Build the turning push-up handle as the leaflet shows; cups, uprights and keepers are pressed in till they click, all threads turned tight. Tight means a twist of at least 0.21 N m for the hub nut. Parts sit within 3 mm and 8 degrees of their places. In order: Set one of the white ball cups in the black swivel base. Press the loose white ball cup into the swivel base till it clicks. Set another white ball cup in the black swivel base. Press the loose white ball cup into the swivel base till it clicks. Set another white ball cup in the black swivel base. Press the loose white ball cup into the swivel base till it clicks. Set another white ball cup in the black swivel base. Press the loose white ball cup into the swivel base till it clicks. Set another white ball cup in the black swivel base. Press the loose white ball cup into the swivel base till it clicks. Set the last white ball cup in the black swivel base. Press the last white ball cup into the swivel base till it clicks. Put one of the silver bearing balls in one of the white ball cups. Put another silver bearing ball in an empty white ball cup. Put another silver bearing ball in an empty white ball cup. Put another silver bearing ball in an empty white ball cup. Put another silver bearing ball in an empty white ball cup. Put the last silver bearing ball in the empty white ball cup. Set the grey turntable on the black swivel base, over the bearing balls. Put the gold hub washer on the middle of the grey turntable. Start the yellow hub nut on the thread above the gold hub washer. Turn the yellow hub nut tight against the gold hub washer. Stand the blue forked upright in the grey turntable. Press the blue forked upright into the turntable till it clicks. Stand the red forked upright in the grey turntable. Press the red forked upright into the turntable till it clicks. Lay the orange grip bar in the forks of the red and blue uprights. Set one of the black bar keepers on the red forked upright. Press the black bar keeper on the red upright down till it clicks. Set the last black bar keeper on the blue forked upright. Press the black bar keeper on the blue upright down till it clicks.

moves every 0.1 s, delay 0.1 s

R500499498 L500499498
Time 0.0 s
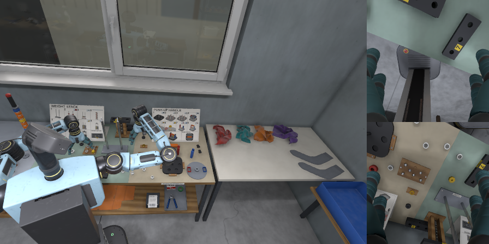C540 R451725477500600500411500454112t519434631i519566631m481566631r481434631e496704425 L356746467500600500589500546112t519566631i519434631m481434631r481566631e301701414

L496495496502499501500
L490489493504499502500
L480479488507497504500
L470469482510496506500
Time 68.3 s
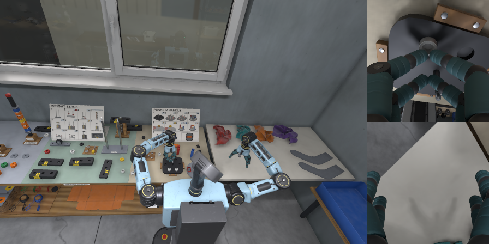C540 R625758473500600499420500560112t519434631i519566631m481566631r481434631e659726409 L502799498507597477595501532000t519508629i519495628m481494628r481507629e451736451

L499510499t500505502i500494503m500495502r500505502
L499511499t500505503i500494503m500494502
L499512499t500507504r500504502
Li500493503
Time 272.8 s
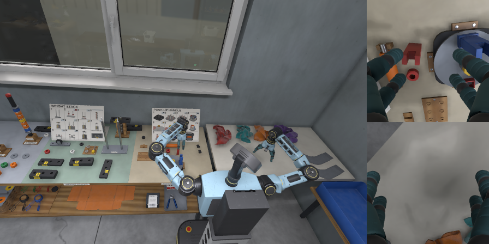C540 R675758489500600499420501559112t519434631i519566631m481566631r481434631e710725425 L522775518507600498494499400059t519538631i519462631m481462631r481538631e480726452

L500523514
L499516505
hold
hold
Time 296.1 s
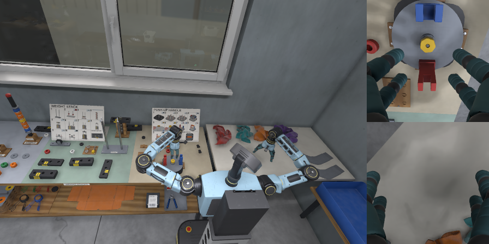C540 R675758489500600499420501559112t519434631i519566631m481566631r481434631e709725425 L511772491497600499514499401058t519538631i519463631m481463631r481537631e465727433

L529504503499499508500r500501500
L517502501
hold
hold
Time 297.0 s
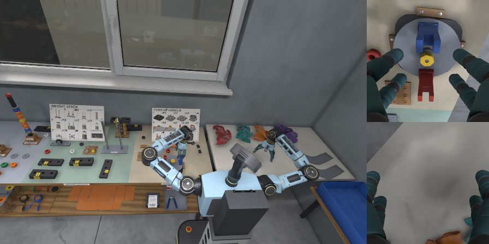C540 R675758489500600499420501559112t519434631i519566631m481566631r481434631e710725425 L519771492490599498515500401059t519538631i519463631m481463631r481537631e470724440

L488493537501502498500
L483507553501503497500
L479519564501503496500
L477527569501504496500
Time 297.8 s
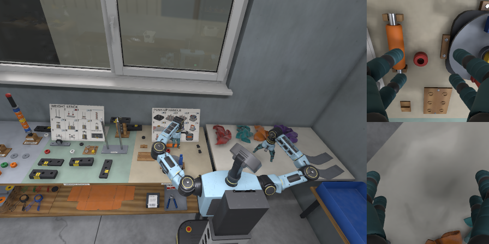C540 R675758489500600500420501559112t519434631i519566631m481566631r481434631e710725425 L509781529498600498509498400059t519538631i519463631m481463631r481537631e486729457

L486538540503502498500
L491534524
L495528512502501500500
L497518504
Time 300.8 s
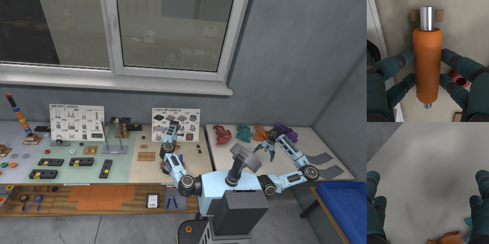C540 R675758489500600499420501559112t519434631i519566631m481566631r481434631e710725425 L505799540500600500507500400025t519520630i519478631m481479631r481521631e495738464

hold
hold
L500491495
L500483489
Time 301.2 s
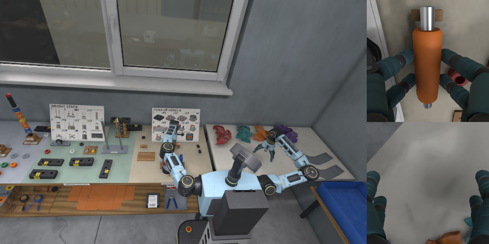C540 R675758489500600499420501559112t519434631i519566631m481566631r481434631e710725425 L505798540500600500507500400025t519520630i519478631m481479631r481521631e495737464

L501476477500499500500
L502471464
L503468450500498500500
L504466440
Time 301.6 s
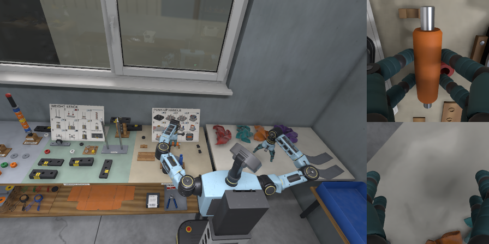C540 R675758489500600499420501559112t519434631i519566631m481566631r481434631e710725425 L506790531499600501508501400025t519520630i519478631m481479631r481521631e484733457

L505465434499498499500e458484456
L505464431499498499500
L506465431499497499500
L505466433
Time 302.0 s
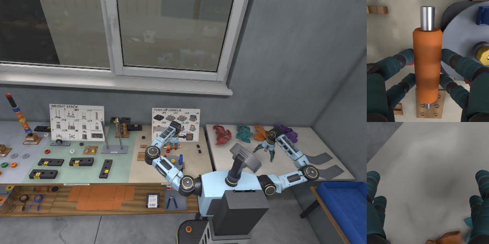C540 R675758489500600499420501559112t519434631i519566631m481566631r481434631e710725425 L507779511500600501510501400025t519520630i519479631m481479631r481521631e471729442

L505471439498498500500
L504478448498498500500
L503489462
L502499475
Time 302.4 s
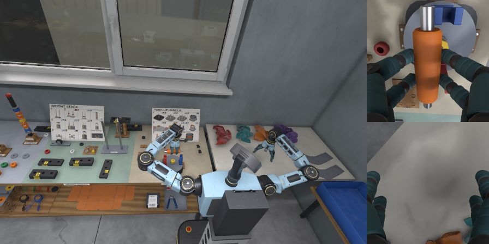C540 R675758489500600499420501559112t519434631i519566631m481566631r481434631e710725425 L508772495500600501512501401025t519520630i519478631m481479631r481521631e465728433

L501503486
hold
L500501497
hold
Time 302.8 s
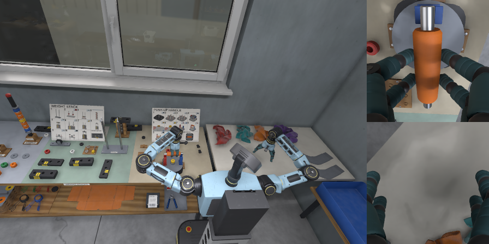C540 R675758489500600499420501559112t519434631i519566631m481566631r481434631e709725425 L508773491500600500512500401025t519520630i519478631m481479631r481521631e463729429

hold
L499504499
L499508499500501501500
L499510499
L500510499
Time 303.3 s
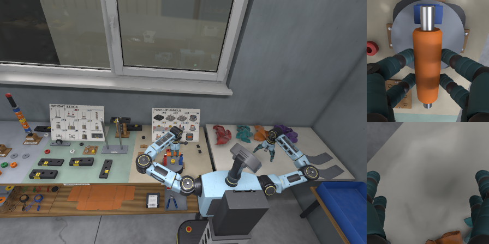C540 R675758489500600499420501559112t519434631i519566631m481566631r481434631e710725425 L508775491499600500512500401025t519520630i519478631m481479631r481521631e463729430

L500509499
L500508499
L500509499
L500509499
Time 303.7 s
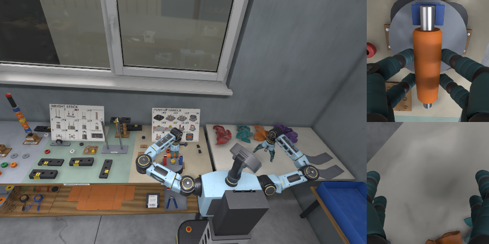C540 R675758489500600499420501559112t519434631i519566631m481566631r481434631e710725425 L508778491499600500511500401025t519520630i519478631m481479631r481521631e463730429

L500510499
L500510499
L500509499
L500509499
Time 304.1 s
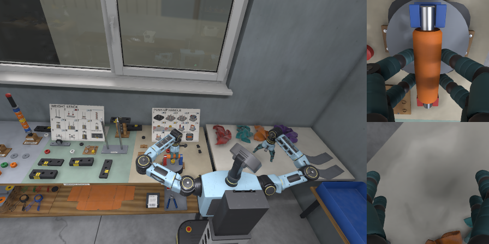C540 R675758489500600499420501559112t519434631i519566631m481566631r481434631e710725425 L508781491499600500511500401025t519520630i519478631m481479631r481521631e463731429

L500507499
L500505499
hold
hold
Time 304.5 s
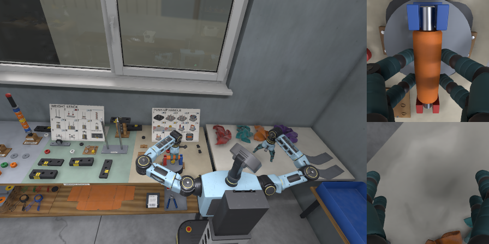C540 R675758489500600499420501559112t519434631i519566631m481566631r481434631e710725425 L508783491499600500511500401025t519520630i519478631m481479631r481521631e463732429

hold
L500499499500502501500
L500499499500505501500
L500499499500507500500
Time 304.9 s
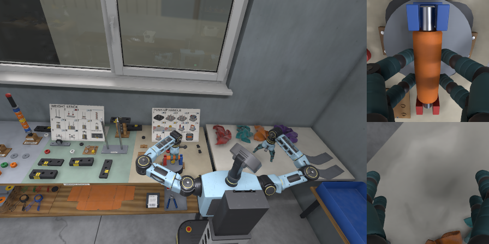C540 R675758489500600499420501559112t519434631i519566631m481566631r481434631e710725425 L508784490498600500510500401025t519520630i519478631m481479631r481521631e463732429

L500499499500508500500
hold
hold
hold
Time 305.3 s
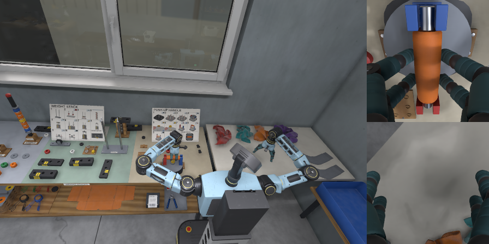C540 R675758489500600499420501559112t519434631i519566631m481566631r481434631e710725425 L508784490498600500503500400025t519520630i519478631m481479631r481521631e463732429

hold
Lt500488497i500520493m500521492r500481493
L500497499t500496499i500507498m500507498r500493498
L500495499t500501500i500499500m500499500r500501500
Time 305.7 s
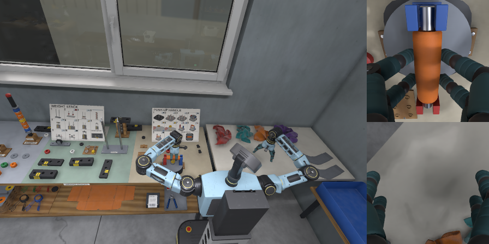C540 R675758489500600499420501559112t519434631i519566631m481566631r481434631e710725425 L508783490498600500503500400026t519521631i519478631m481478631r481521631e463732429

L500491499t500503500i500497500m500497500r500503500
L500483499t500505500i500495500m500495500r500505500e500492499
L500474499t500517500i500484500m500483500r500516500
L500467499t500514500i500486500m500486500r500514500
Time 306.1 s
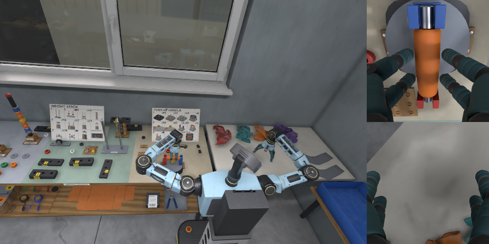C540 R675758489500600499420501559112t519434631i519566631m481566631r481434631e710725425 L508780490498600500503500400035t519526631i519474631m481474631r481526631e463731429

L503463501i500491500
L515465510500498498500
L530471520500496496500i500499500
L544488530501494495500
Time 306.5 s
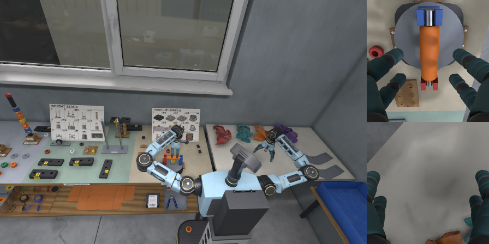C540 R675758489500600499420501559112t519434631i519566631m481566631r481434631e710725425 L510769492499600500504500400059t519538631i519463631m481462631r481538631e464727431

L553505536501493494500
L558519538501493493500e532499545
L560526540502493492500e535501544
L561529540502492492500
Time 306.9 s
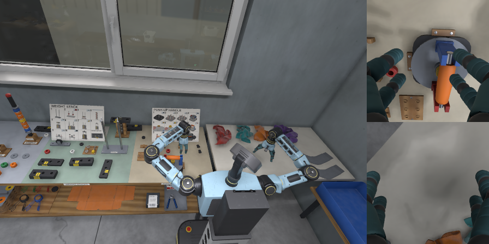C540 R675758489500600499420501559112t519434631i519566631m481566631r481434631e710725425 L529771505506600500512499401059t519538631i519462631m481462631r481538631e475725447

L560530540502492492500
L561531540503492492500
L560531540503492492500
L560531540503492492500
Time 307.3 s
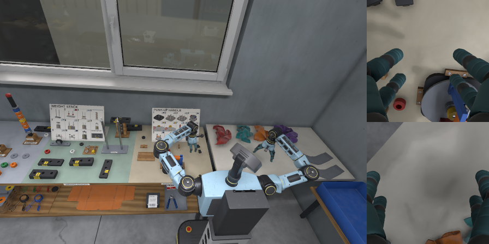C540 R675758489500600499420501559112t519434631i519566631m481566631r481434631e710725425 L549781517514599502520499402059t519538631i519462631m481462631r481538631e489728460

L558530538503492493500
L551529534504493493500
L542527528504494495500
L528524519503496496500
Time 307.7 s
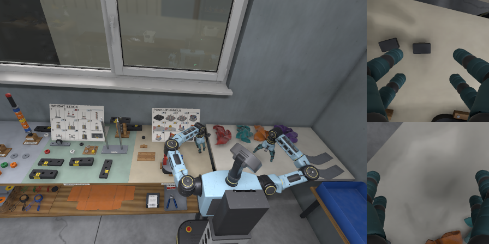C540 R675758489500600499420501559112t519434631i519566631m481566631r481434631e710725425 L566790528521598505528499404059t519538631i519462631m481462631r481538631e504734467

L516520511
L507514505
hold
hold
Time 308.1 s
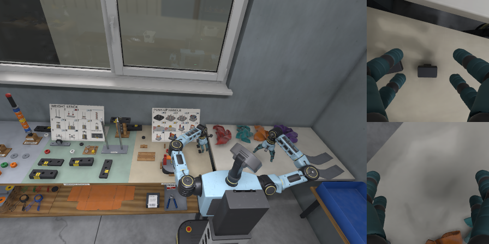C540 R675758489500600499420501559112t519434631i519566631m481566631r481434631e710725425 L570795531522597506529500404059t519538631i519462631m481462631r481538631e509737469

hold
hold
hold
L498506498t500495500i500505500m500505500r500495500
L497513498500501500500
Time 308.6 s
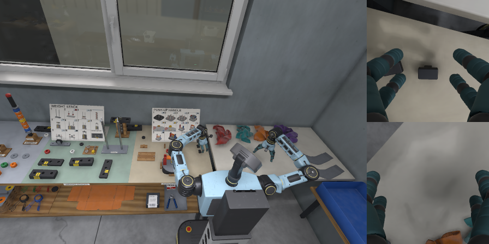C540 R675758489500600499420500559112t519434631i519566631m481566631r481434631e710725425 L571796531523597507529500404057t519537631i519463631m481462631r481537631e509737469

L497519498t500495500i500505500m500505500r500495500
L497521498t500495500i500505500m500505500r500495500
L498517498i500504500m500505500r500495500
L498512498t500497500i500505499m500506499r500495499
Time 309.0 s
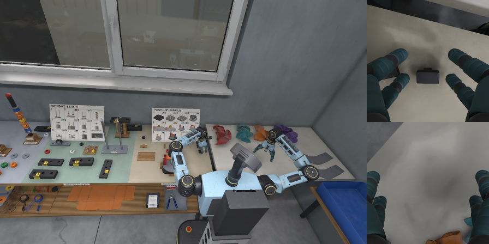C540 R675758489500600499420501559112t519434631i519566631m481566631r481434631e710725425 L570802531522597506529500404045t519530631i519469631m481469631r481531631e508740469

L498507499i500502500m500502500r500498500
Lt500497500i500505500m500505499r500495500
L499501499t499500500i500500501m500499500r500500501
Li500499500m500499500r500501500
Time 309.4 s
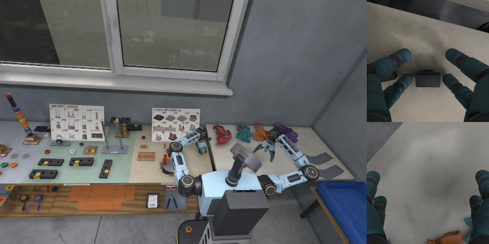C540 R675758489500600499420500559112t519434631i519566631m481566631r481434631e710725425 L570804531522597507529500404040t518528631i519472631m481472631r481528631e508741469

Lt500501500
Lr500501500
Lt500494500i500506500m500506500r500494500
Lt500488500i500512500m500512500r500488500
L499500499t500488500i500512500m500512500r500488500
Lt500495500i500505500m500506500r500494500
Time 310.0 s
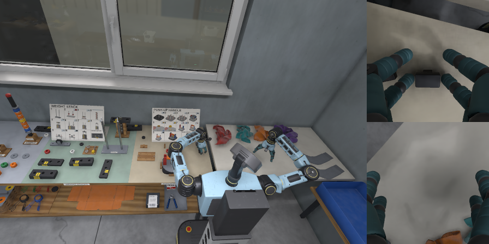C540 R675758489500600499420500559112t519434631i519566631m481566631r481434631e710725425 L570804531522597507529500404026t518521631i519478631m481477631r481523631e508741469

Lt500501499i500502499m500505498r500495498
L500499499t500499498i500505497m500510496r500490496
L500496499t500497498i500508496m500513495r500487495
L500490499
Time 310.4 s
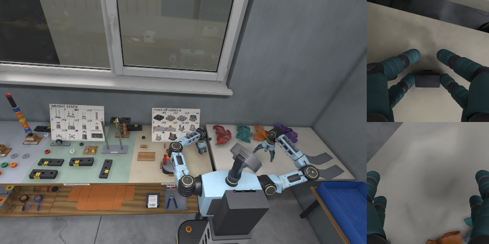C540 R675758489500600499420501559112t519434631i519566631m481566631r481434631e710725425 L570804531522597507529500404015t518517629i519486629m481477631r481523631e508740469

L499485499
L499487499i500501500
hold
L499496499
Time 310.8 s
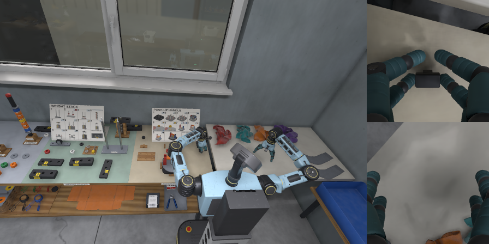C540 R675758489500600499420500559112t519434631i519566631m481566631r481434631e710725425 L570800531523597507529500404010t518515629i519489627m481477631r481523631e508739469

hold
hold
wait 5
L492495494500501499500
L483490489500502499500
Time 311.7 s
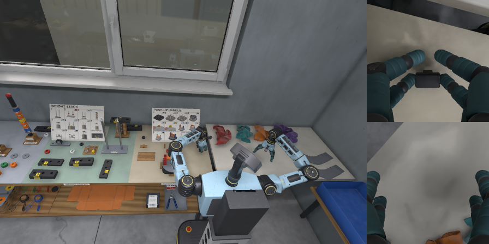C540 R675758489500600499420500559112t519434631i519566631m481566631r481434631e710725425 L570800531522597507529500404010t518515629i519489628m481477631r481523631e508739469

L470483483500503500500e468489487
L460477477500504500500e459486482
L450472471500505500500e451485475
L443467466500506500500e447485468
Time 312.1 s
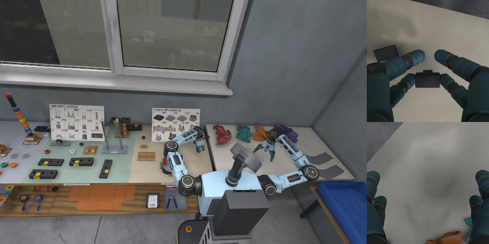C540 R675758489500600499420500559112t519434631i519566631m481566631r481434631e710725425 L562795527523597507526500403010t519515629i519489628m481477631r481523631e499736466

L438465463499506500500
L436464462499506500500
L435463462499507500500
L435463462499507500500
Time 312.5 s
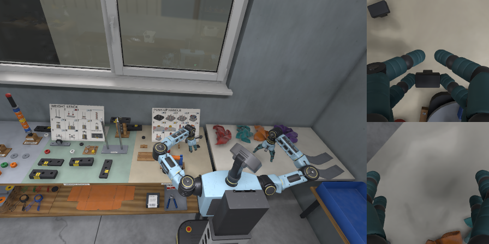C540 R675758489500600499420500559112t519434631i519566631m481566631r481434631e710725425 L541784516524597506520501402010t518515629i519489628m481477631r481523631e478731451

L435463461499507500500
L435463461499507501500
L435463461499507501500
L436464462499507501500
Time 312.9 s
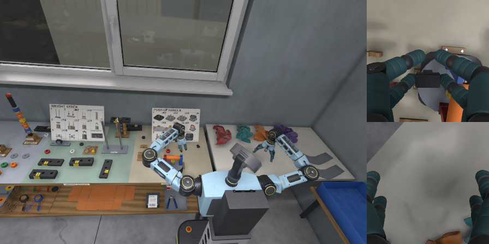C540 R675758489500600499420500559112t519434631i519566631m481566631r481434631e710725425 L521772505524597504512501401010t518515629i519489628m481477631r481523631e466730436

L436470462498507500500
L438479463498506500500
L451500471499505500500
L467519480
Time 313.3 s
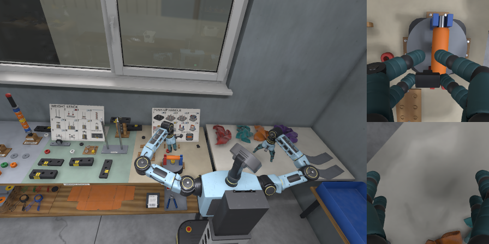C540 R675758489500600499420500559112t519434631i519566631m481566631r481434631e710725425 L501763494524597502506501400010t518515629i519489628m481477631r481523631e460731422

L483528489
L493526495499501501500
L497517497
hold
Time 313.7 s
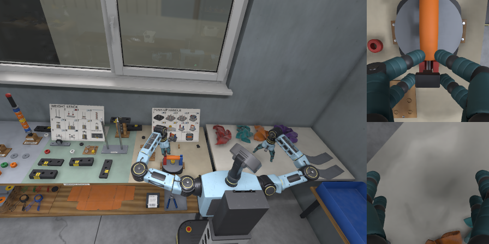C540 R675758489500600499420501559112t519434631i519566631m481566631r481434631e709725425 L495770490524597501504500400010t519515629i519489628m481477631r481523631e459733418

L500503498
L500501499
hold
hold
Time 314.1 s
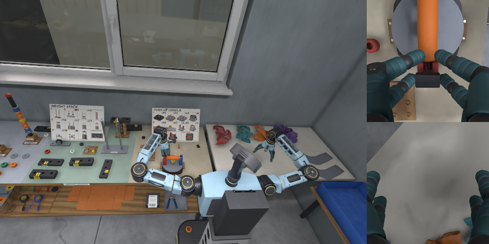C540 R675758489500600499420501559112t519434631i519566631m481566631r481434631e709725425 L495773490524597501503500400010t518515629i519489628m481477631r481523631e459734418

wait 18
L503500499
L506502499500499500500
L507503499
L506503499500498500500
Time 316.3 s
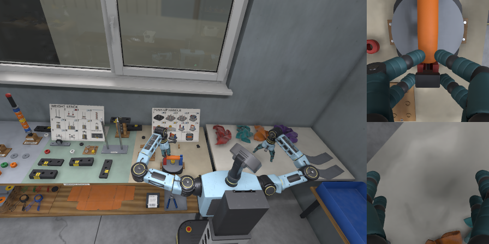C540 R675758489500600499420501559112t519434631i519566631m481566631r481434631e709725425 L496773490524597501504500400010t518515629i519489628m481477631r481523631e459734418

L503503499
L502503499
L500503499
L500503499
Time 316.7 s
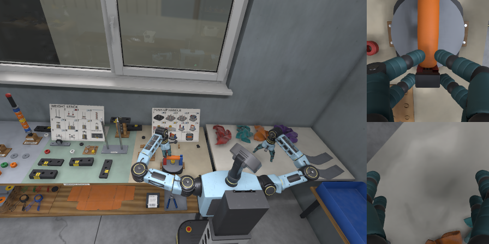C540 R675758489500600499420501559112t519434631i519566631m481566631r481434631e709725425 L497774490524597501505500400010t518515629i519489628m481477631r481523631e459734418

L500504499
L500504499
L500504499
L500503499
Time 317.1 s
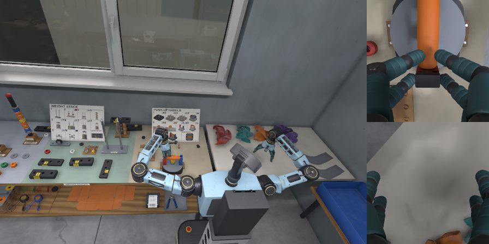C540 R675758489500600499420501559112t519434631i519566631m481566631r481434631e709725425 L497776490524597501505500400010t518515629i519489628m481477631r481523631e459735418

hold
L500501499
hold
hold
hold
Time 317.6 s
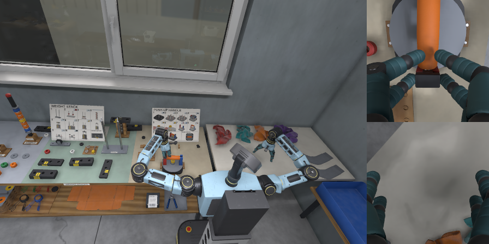C540 R675758489500600499420501559112t519434631i519566631m481566631r481434631e709725425 L497776490524597501505500400010t518515629i519489628m481477631r481523631e459735418

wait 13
Lt500501501i500498501m500510497r500489497
Lt500506501i500491502m500503498r500497498
Lt500511502i500485503m500496500r500504500
Lt500511501i500485502m500495500r500506500
Li500490502m500495501r500506501
Lr500503501
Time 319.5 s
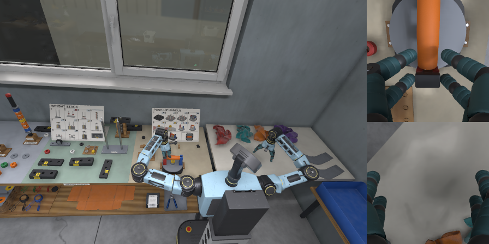C540 R675758489500600499420501559112t519434631i519566631m481566631r481434631e709725425 L497776490524597501505500400032t518525631i519477630m481474631r481526631e459735418

Lr500501500
hold
L500499499i500499500
L500497499
L500490499
L500481499e501493501
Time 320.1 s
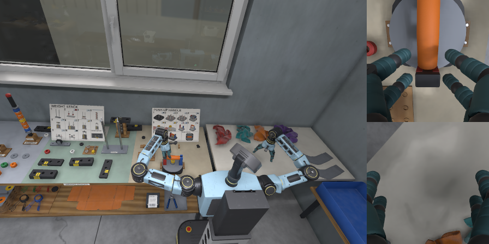C540 R675758489500600499420501559112t519434631i519566631m481566631r481434631e709725425 L497776490524597501505500400040t518528631i519472631m481471632r481528631e459735418

L500479499
hold
hold
hold
